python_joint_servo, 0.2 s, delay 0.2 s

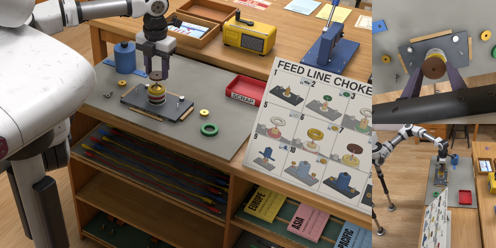R joints -62 106 87 97 74 90 -42, 747 104 124, 0 -1 -100, 11 -99 1, 46. Torso joints 476. Base. Camera -223 -704 929, 64 46 -62, 59 -80 2
arm.servo_j([-1.079, 1.841, 1.525, 1.698, 1.292, 1.572, -0.732])
arm.gripper.move(0.046)
torso.move(0.476)
base.move(0.000, 0.000, 0.000)

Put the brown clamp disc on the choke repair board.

arm.servo_j([-0.953, 1.810, 1.580, 1.373, 1.332, 1.601, -0.529])
arm.gripper.move(0.034)
